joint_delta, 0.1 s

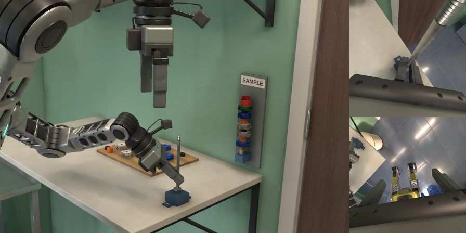R joints 152 25 -120 85 -37 99 -131, 382 -128 1226, 0 0 -100, 0 -100 0, 110. L joints 35 44 -37 117 33 -75 -145, 524 192 908, 69 -15 -71, -22 -98 0, 7. Torso joints 378. Base. Camera 225 -895 1402, 24 93 -27, 97 -25 3

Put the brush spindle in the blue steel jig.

L500500500500500500500523 B500500500
